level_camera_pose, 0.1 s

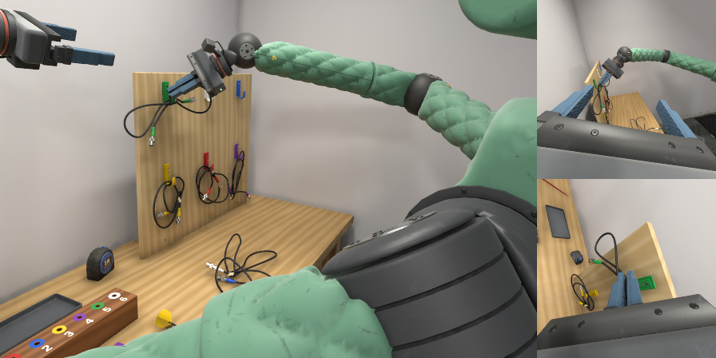R -236 76 1042, -84 53 -12, -53 -77 36, 4. L -308 -16 714, 59 7 81, 76 31 -58, 110. Base. Camera 522, 1 27 96, 100 -5 0
R441519510416553488447423536004 L423496429559507581576531442110 B500500500

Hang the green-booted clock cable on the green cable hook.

R442521510410542492457414529000
